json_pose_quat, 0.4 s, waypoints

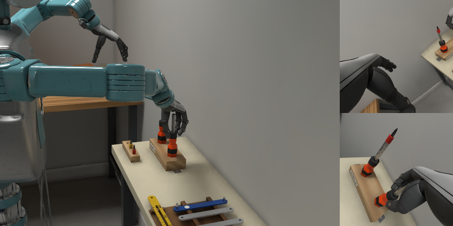R 557 -105 121, -1 -2 -100, 90 43 -1, 30, tips 15 25 124, 24 69 125, 7 71 125. L 420 246 292, 0 0 -100, -100 0 0, 96, tips 15 12 123, 21 -106 124, 4 -106 125. Base. Camera 91 -1351 705, 32 88 -36, 94 -33 3
{"right": {"position": [0.557, -0.105, 0.121], "rotation": [0.003, 0.534, 0.845, -0.009], "gripper": 0.030, "thumb": [0.015, 0.025, 0.124], "index": [0.024, 0.069, 0.125], "middle": [0.007, 0.071, 0.125]}, "left": {"position": [0.420, 0.246, 0.292], "rotation": [0.000, 0.707, -0.707, 0.000], "gripper": 0.096, "thumb": [0.015, 0.012, 0.123], "index": [0.021, -0.106, 0.124], "middle": [0.004, -0.106, 0.125]}, "base": [0.000, 0.000, 0.000]}

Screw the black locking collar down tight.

{"right": {"position": [0.559, -0.106, 0.123], "rotation": [0.002, 0.280, 0.960, -0.007], "thumb": [0.015, 0.024, 0.124], "index": [0.024, 0.068, 0.125], "middle": [0.007, 0.071, 0.126]}, "left": {"position": [0.421, 0.246, 0.291]}}
